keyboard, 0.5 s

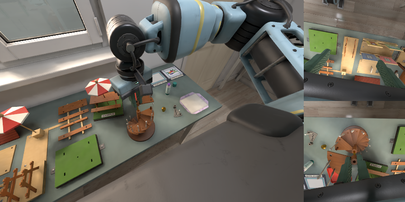R -54 299 236, 0 100 0, -73 0 -68, 14. L -440 228 -57, 0 100 0, -90 0 -43, 110. Base. Head -26 51. Camera 519, 0 78 62, 100 0 0

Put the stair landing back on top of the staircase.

R> f17 w1 q3 x5
